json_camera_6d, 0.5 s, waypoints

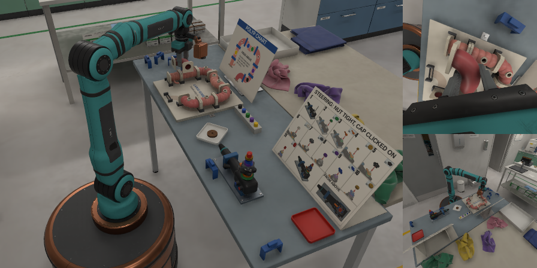R -89 -347 1809, 0 78 63, 56 -52 64, 39. Base. Camera 1848, 0 -78 -63
{"arm": {"position": [-0.089, -0.347, 1.809], "rotation": [-0.829, -0.352, 0.434, 0.559, -0.523, 0.644], "gripper": 0.039}, "base": [0.000, 0.000, 0.000]}

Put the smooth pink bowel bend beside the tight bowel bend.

{"arm": {"position": [-0.108, -0.240, 1.729], "rotation": [-0.835, -0.347, 0.427, 0.550, -0.525, 0.649], "gripper": 0.000}, "base": [0.000, 0.000, 0.000]}
